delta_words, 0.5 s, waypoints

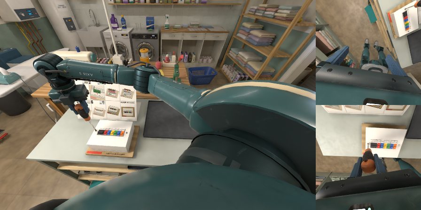R -339 364 338, -1 100 0, 98 1 21, 32. L -334 164 24, 0 100 0, 70 1 71, 109. Base. Head -45 44. Camera 626, 0 70 72, 100 0 0

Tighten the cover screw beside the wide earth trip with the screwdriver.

R left 2 up 6 cw 27 close 32 L right 0
